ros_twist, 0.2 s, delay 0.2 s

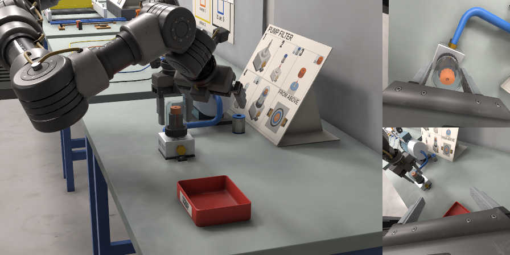R 480 -399 233, 41 67 -63, 82 -57 -7, 110. L 453 -100 99, 0 0 -100, 98 21 0, 66. Base. Camera 138 -1658 596, 21 93 -31, 97 -23 -1

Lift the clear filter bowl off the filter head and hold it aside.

right_twist: {linear: {x: 0.000, y: 0.000, z: 0.000}, angular: {x: 0.00, y: 0.00, z: 0.00}}
right_gripper: {position: 0.110}
left_twist: {linear: {x: 0.000, y: 0.000, z: -0.003}, angular: {x: 0.02, y: -0.01, z: -1.87}}
left_gripper: {position: 0.066}
cmd_vel: {linear: {x: 0.000, y: 0.000}, angular: {z: 0.00}}
